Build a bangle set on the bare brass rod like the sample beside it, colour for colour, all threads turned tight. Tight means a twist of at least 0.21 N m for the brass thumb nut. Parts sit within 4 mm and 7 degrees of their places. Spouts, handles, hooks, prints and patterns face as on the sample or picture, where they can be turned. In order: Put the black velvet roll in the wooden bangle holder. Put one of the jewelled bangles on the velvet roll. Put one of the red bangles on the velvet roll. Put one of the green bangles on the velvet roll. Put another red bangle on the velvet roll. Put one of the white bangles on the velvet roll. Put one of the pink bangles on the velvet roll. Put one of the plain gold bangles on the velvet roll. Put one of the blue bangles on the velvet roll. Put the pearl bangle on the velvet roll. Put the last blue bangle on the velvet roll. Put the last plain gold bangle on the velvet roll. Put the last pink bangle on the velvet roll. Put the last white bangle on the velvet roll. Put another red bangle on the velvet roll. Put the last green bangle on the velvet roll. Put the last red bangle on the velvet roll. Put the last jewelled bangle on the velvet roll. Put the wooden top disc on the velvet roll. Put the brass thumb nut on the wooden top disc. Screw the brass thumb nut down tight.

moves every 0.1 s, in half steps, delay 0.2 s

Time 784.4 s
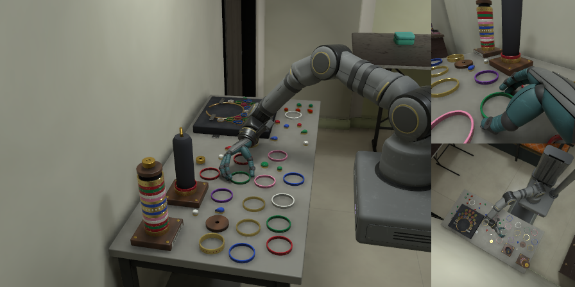C529 R513674524515567427405490471054t515506604i518571605m504575605e573594531

R500500500
R500494500
R498482499
R496464499
R489430495500504500500t500506500
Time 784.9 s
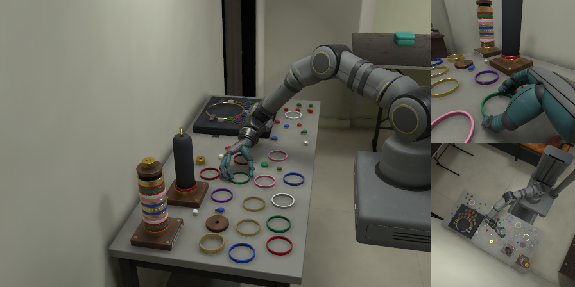C529 R513674524515567427405490471050t513507604i518566605m503575605e573594530

R482398491500506500500t500505500m501495500
R471376484498508499500t500504500
R462372479498508499500i500501500
R451374474498508499500
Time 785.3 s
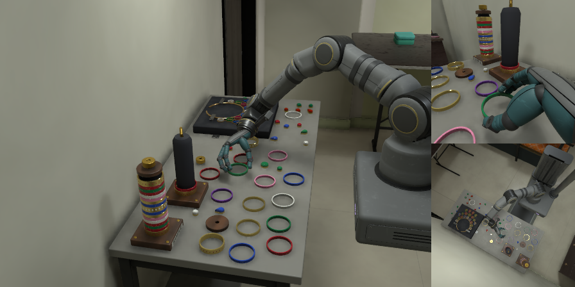C529 R511661523513567427404490473050t513508604i518566605m503575605e575582528

R446376470500506500500
R438380468500506500500m500494499
R433384465500508500500t501506500i500499500
R424394460500508500500
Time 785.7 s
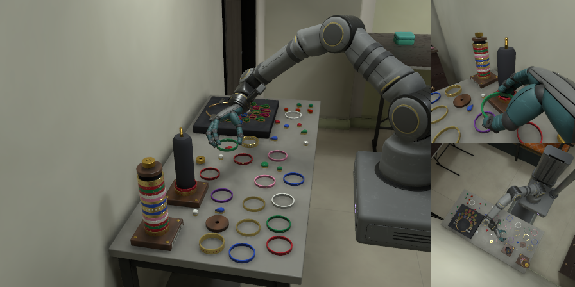C529 R502639519510567427403490477051t513507604i518567605m504575605e576571521

R417404456500508500500
R409430454498508499500m500495500
R409458454498508499500t499506500
R425492463t499505500
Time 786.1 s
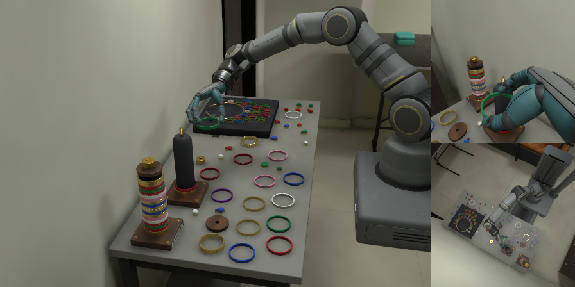C529 R489621512507567426402490482050t514507604i518566605m503574605e573568515

R447510475499504502500t499504500i500501500m500495500
R472514488
hold
Rt499505500i500499500m501494499
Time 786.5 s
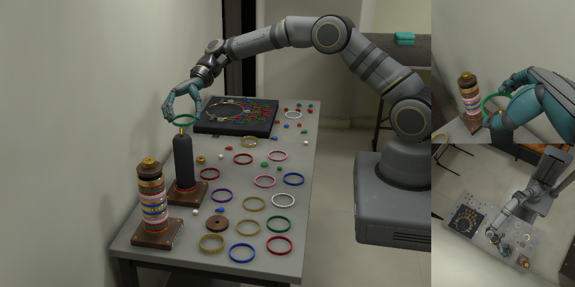C529 R476619505505567426402490485050t514507605i518566605m503575606e567573513

R502500501t499506500
hold
R502502501t500507500
R502516501
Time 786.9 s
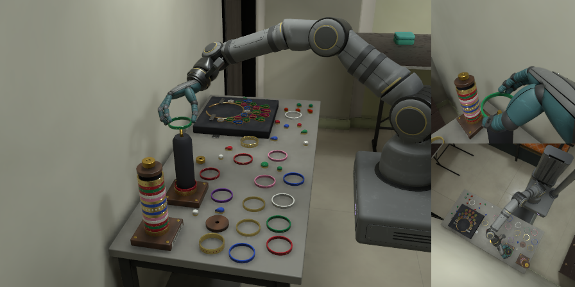C529 R476619505504567426402490485050t514507605i518566605m503574605e567573513

R502532501
R502554501
R502572501
R502592501t500505500m500495500
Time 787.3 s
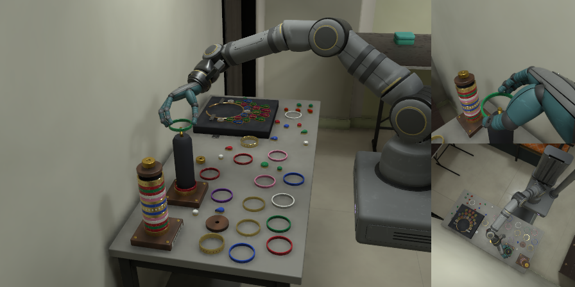C529 R476623505504567426402490485050t514508605i518566605m504574605e566574514

R500606500
R499612502
R501614502t500506500i499496500
R501600502m500494500
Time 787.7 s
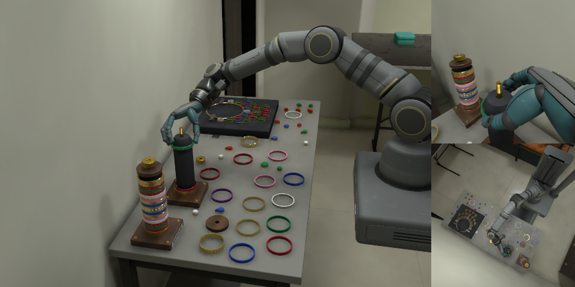C529 R476639505504566425402490485051t514508605i518569605m503575606e564582517

R502588501
R502570501
R502556501m500494499
R501538502
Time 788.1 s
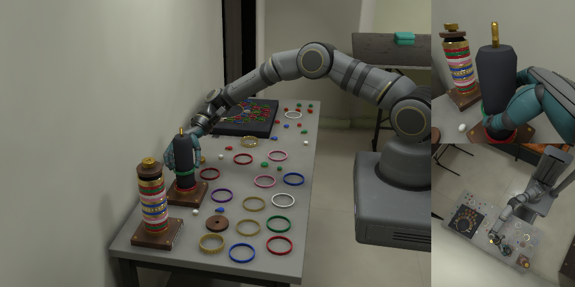C529 R476656505504566425402490485051t514508605i518569605m503575606e561592518

R499526502t500505500m500495500
R501514502t500502500i500499500m500499500
R502508501t500499500i500501500m500501500
R502504501i500502500m500501500
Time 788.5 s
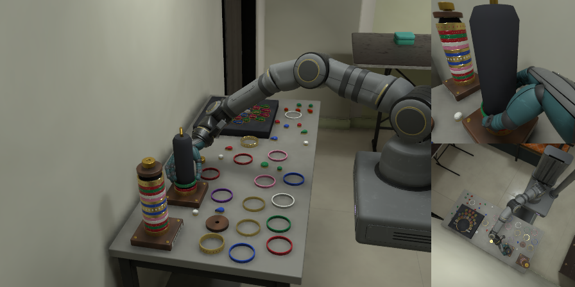C529 R476663505504566425402490485051t514508605i518569605m503575606e560596519

Rt500498500i500502500m500502500
Rt500497500i500502500m500502500
Rt500494500i500507500m500506500
Rt499493500i500508500
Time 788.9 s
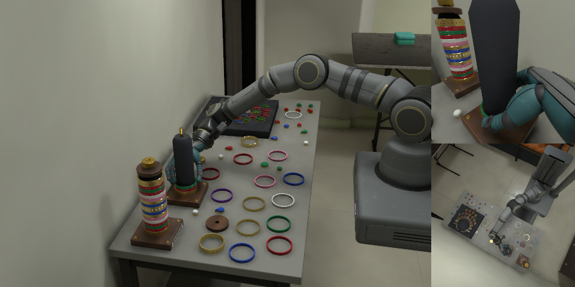C529 R476664505504567426402490485055t514506605i518571605m503577606e560597519

Rt499495500m501502500
R499498504m501499500
R500496516500504500500t499499500i499501500
R501496535500506500500
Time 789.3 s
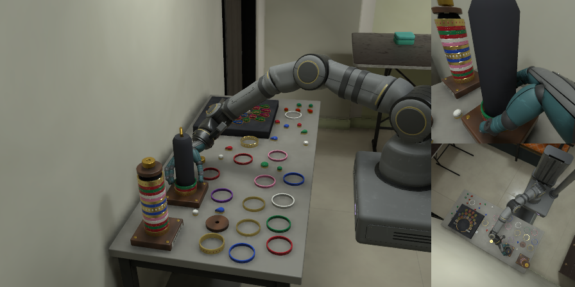C529 R476664505504567426402490485068t514499605i518579606m503581606e560597519

R512496568500512500500
R528502595500514500500
R548508611500518500500
R563514609500518500500e537498537
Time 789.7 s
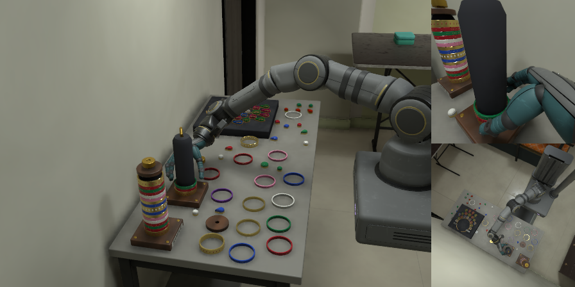C529 R477664512501567426401490489068t513499605i517580606m504580606e562598522

R569516596500518500500
R565514580500514500500
R548510559500512500500
R533504538
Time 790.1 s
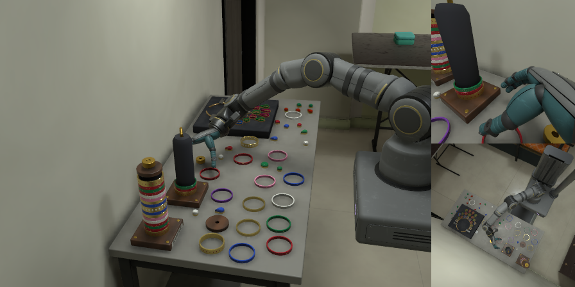C529 R487666531493567426401490500068t513499605i517580606m504580606e569597528

R516502519
R506500508
hold
hold
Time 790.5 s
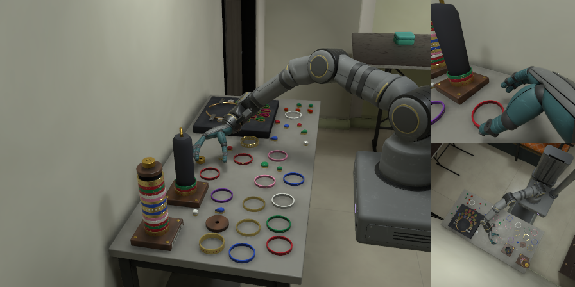C529 R492667538490567426401490504068t513499605i517580606m504580606e571597530

hold
R498508485
R497518472
R496528463
R495534467
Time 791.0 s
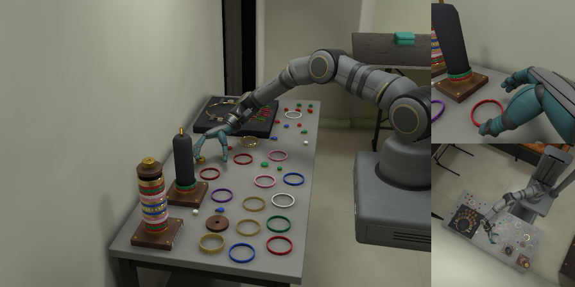C529 R492668537490567426401490504068t513499605i517580606m504580606e571597530

R496530476
R498524485t500502500i500498500m500498500
R498514493t500507500i500493500m500493500
R499508496t500501500i501500500m500500499
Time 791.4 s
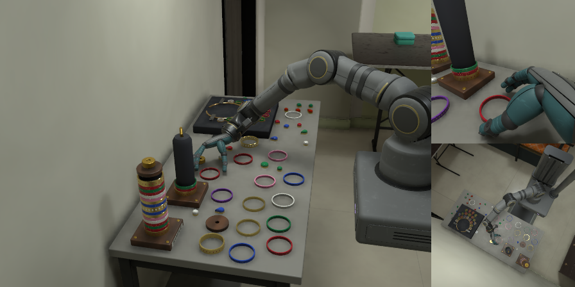C529 R491673531490567426401490504068t513499605i517579606m504580606e571598530

Rt499505500i500497500m500499499
Rt499506500i500497500m500499499
R500502500
Rt498506500i500497500
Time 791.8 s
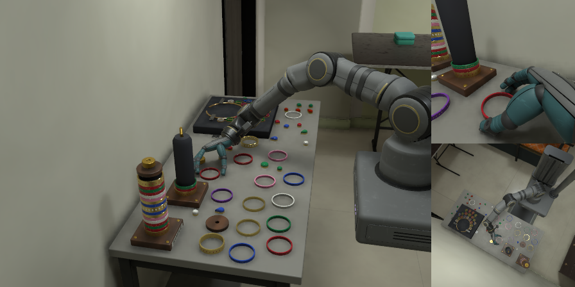C529 R491674531490567426401490504062t514502605i518576606m504578605e570599530

Rt498505500i500497500m500497500
Rt498505500i500497500m500496500
Ri500497500
R500500500t498505500m500496500
R500498500i500498500
R500494500m499495500
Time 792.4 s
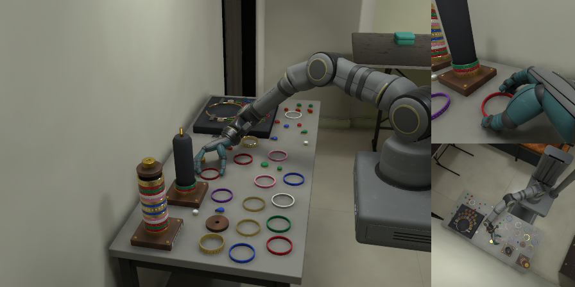C529 R491674531490567426401490504052t515507605i518570606m504575605e570599530

R500482500t499505500
R499464498500498500500i500499500m500495500
R497430495500496500500
R494400492500492500500
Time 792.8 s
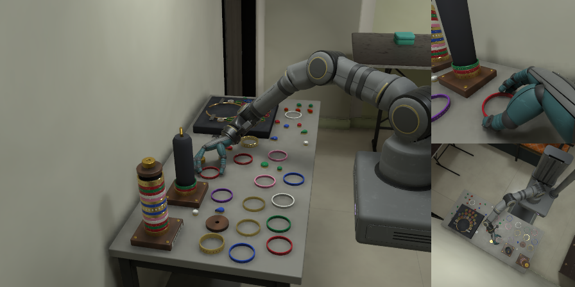C529 R491672531490567426401490504051t514508605i518568606m503575605e571597529

R492376485500490500500
R489368480500490500500
R487368473500490500500
R484370469500490500500
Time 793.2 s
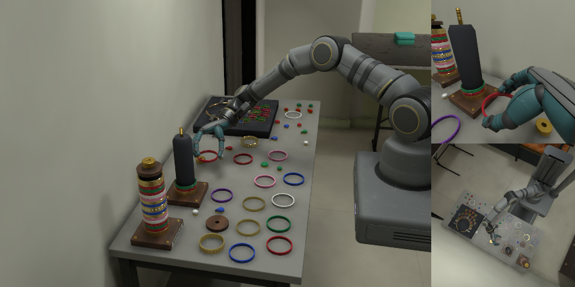C529 R490653529494567426401490499051t514508605i517568606m503575605e572584526

R478372461500488500500
R472376453500490500500
R465386440500490500500
R459400432498490499500
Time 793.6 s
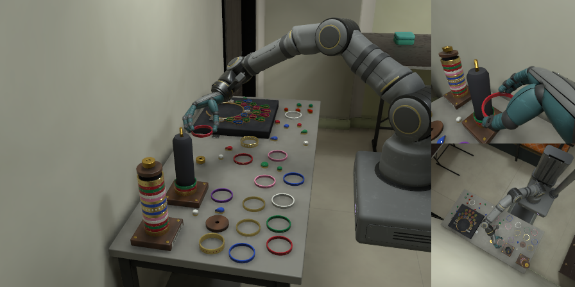C529 R487630522499567426401490493051t514508605i517568606m503575605e573574520

R452436425498490499500
R451474428500492500500t501506500
R462504444500494500500
R475516464
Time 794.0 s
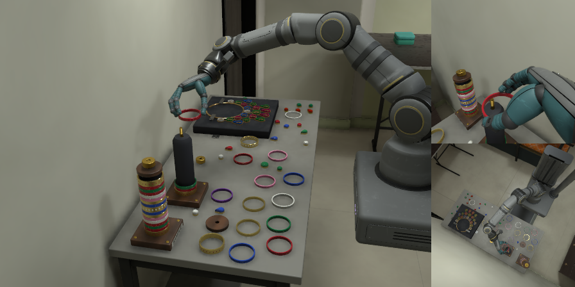C529 R479617510503567426401490487051t514508605i517568606m503575605e570571514

hold
R495508495
hold
R500500500
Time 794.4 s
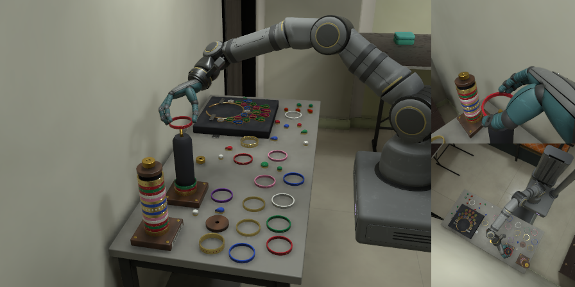C529 R476619505504567426401490486050t515508605i517568606m503575605e568572513

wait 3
R502514501
R502530501
R501554502
R499568502
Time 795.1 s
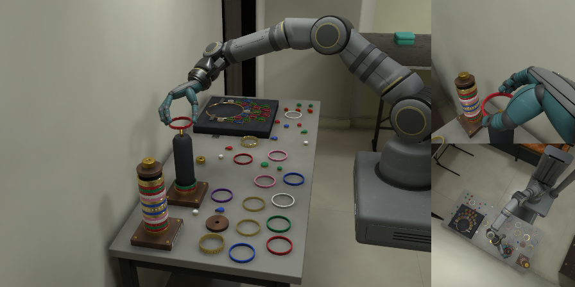C529 R476621505504567426401490486050t515508605i517568606m503575605e568573514

R499588502
R500602500
R500608500e478552513
R502606501t499505500i500497500e478554511
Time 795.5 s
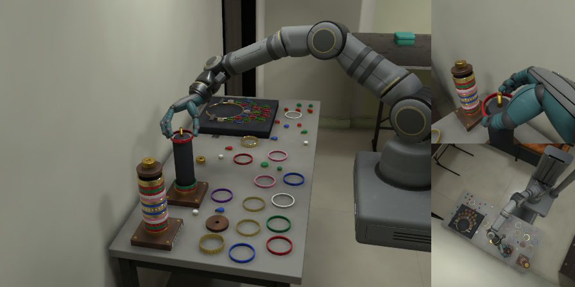C529 R476633505504567426402490486050t515508605i518568606m503575605e565579516

R502594501e481550507
R501582502
R502566501
R500552500
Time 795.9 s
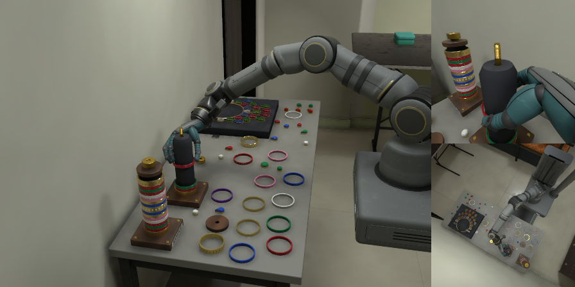C529 R476651505504567426402490486051t514508605i518569606m503575605e562588518

R500536500
R499522502t500504500i499498500m500496500
R501512502t500501500i500499500m500499500
R502508501t500499500i500501500m500501500
